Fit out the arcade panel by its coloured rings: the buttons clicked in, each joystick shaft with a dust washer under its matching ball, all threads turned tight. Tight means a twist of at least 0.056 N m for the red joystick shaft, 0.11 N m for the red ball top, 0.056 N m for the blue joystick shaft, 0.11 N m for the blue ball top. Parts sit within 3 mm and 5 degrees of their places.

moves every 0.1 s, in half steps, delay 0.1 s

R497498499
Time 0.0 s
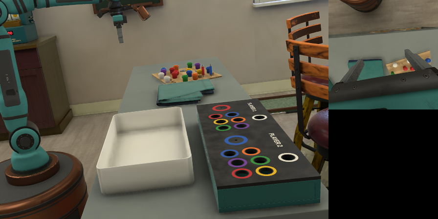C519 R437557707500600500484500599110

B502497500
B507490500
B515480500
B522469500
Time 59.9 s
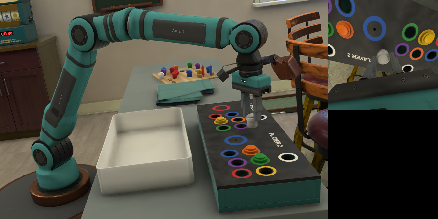C519 R551596491499600501451499587033

R537498352
R535498353
R535500353
R531506368
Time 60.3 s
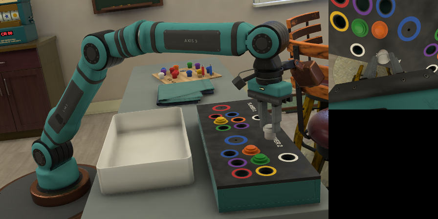C519 R557596468500600501451499587033

R525514395
R514516431
R508510464
hold
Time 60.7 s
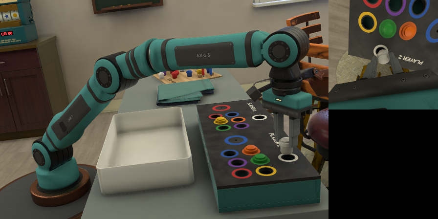C519 R562598449500600501451499587033

hold
hold
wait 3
R496496505
hold
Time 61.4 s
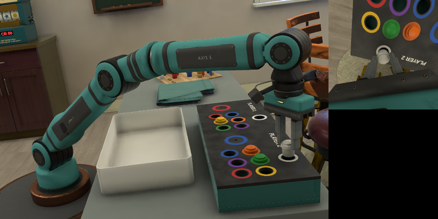C519 R563599448500600500451500587033

R496494505
hold
hold
hold
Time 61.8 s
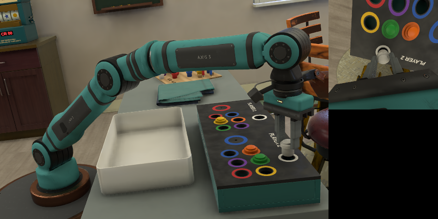C519 R562599448500600500451500587033

R499502503
R499506503
R499514503
R497518502
R497528502
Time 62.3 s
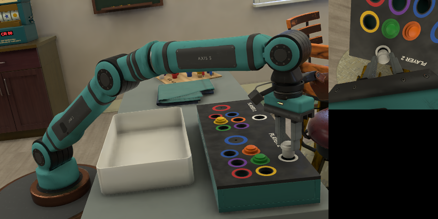C519 R563600448500600500451500587033

R497536502
R498544501
R497546502
R497538502
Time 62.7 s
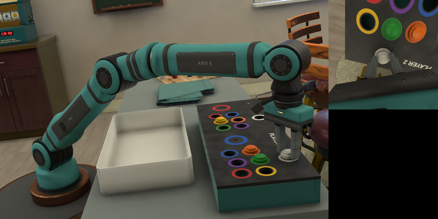C519 R563606448499600500451500587033

R497536502
R497538502
R498536504
R498516504
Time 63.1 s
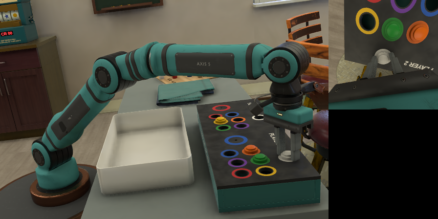C519 R563606448501600499451501587033

R498494504
R498488504
hold
hold
hold
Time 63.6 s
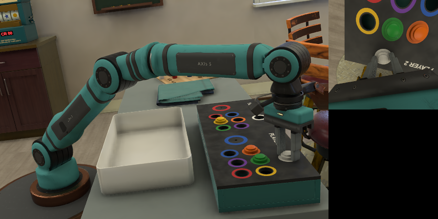C519 R563606448500600499451501587033

hold
R498488504503500501511
hold
hold
hold
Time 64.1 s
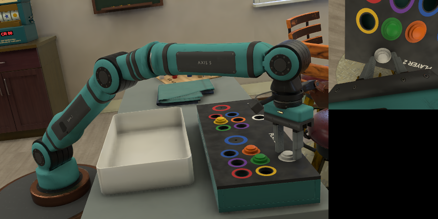C519 R563605448500600500451500587044

R498482501
R497454502
R497416502
R498380504
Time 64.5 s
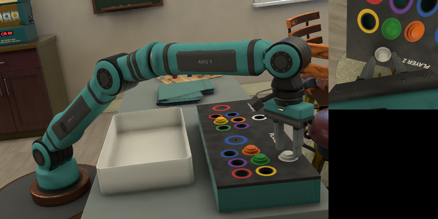C519 R563602448499600500451499587044

R497360514
R494354535500498500500
R491366566500496500500
R488386599
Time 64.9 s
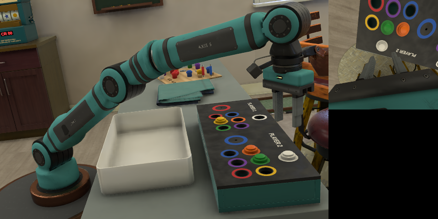C519 R563582450500600500451500587044

R485410627500494500500
R484436644
R484460651500494500500
R485478656500494500500
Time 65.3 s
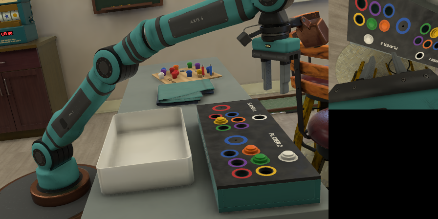C519 R561568469499600500448500586044

R484488659500494500500
R482492660499494498500
R482494660499494498500
R482494660
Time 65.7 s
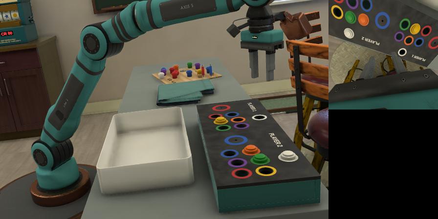C519 R559567493499600500446500584044

R484496659502494499500
R484496659502494499500
R484496659502494499500
R484496659500494500500
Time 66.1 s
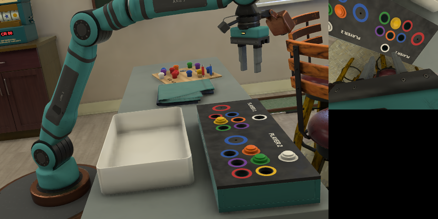C519 R556567517500600500443500582044

R484496659
R484496659500494500500
R484498659
R484496659502494499500
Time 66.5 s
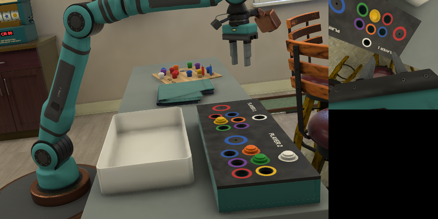C519 R554567542499600499441500580044

R484496659502494499500
R484496659502494499500
R484496659502494499500
R484496659
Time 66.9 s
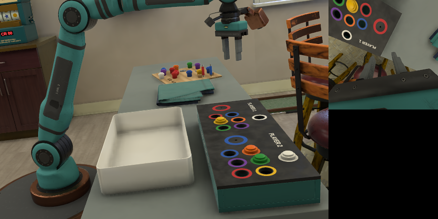C519 R552567563500600499438500579044

R486498657503494501500
R486496657
R484498659501494502500
R484498659500494500500
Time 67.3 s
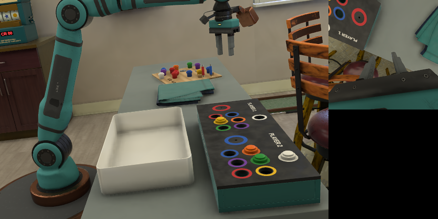C519 R550567591500600500436500577044

R484496659
R483496657502494499500
R483498657502494499500
R483498657
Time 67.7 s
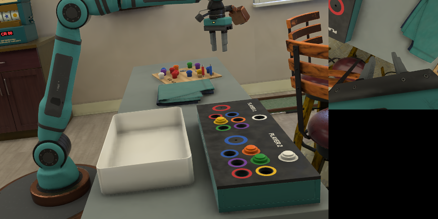C519 R547567615500600499434500575044

R486498657500494500500
R486498657
R486498657501494502500
R485498656503494501500
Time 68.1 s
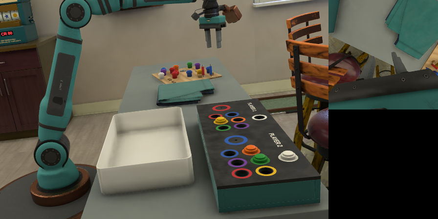C519 R545567640500600499432500573044

R485496656502494499500
R485498656502494499500
R486498657
R486498657502494499500
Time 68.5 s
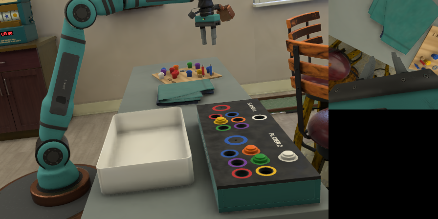C519 R543567664500600499429500571044

R485496656
R485498656501494502500
R484498654501494502500
R485500656501494502500
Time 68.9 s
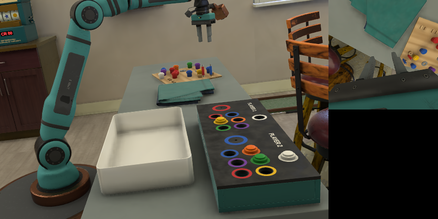C519 R540567689500600499427500569044

R484504654502494499500
R484508654502494499500
R484518651502494499500
R486532650
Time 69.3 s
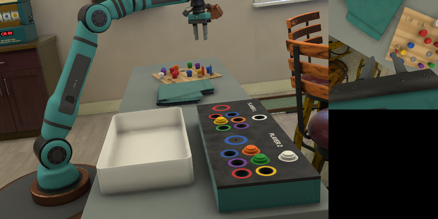C519 R538568713500600499425500566044

R486550643501494502500
R487570633
R488592613502494499500
R490616588502494499500
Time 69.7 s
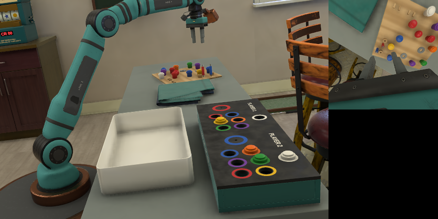C519 R536574733499600499423500564044

R493630559502494499500
R495642532
R497634514500494500500
R497614502
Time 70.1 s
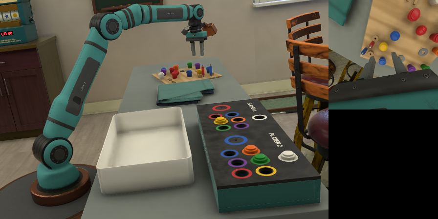C519 R535597746500600499421500562044

R497582499502494499500
hold
R499518498
hold
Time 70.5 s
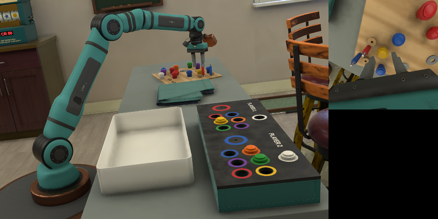C519 R535610746500600500420500560044

hold
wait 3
R498496497
R498496494
hold
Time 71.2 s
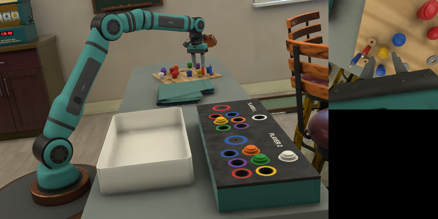C519 R535610746500600500420500560044

hold
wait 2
R499512498
R499524498
R499532498
